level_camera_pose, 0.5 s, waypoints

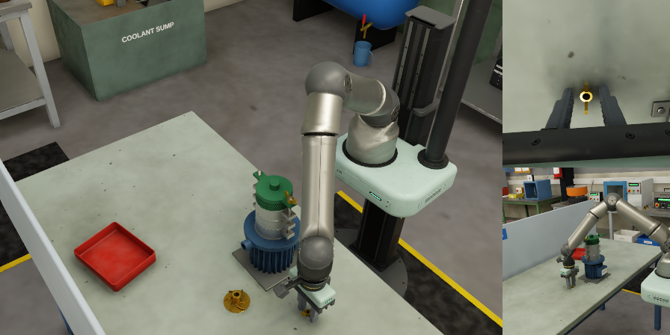R 142 1103 729, 0 100 0, -60 0 80, 32. Base. Camera 1117, 0 66 75, 100 -1 0
R536776432500600500440500580032 B500500500

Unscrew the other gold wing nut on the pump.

R535733435500600500487500599036
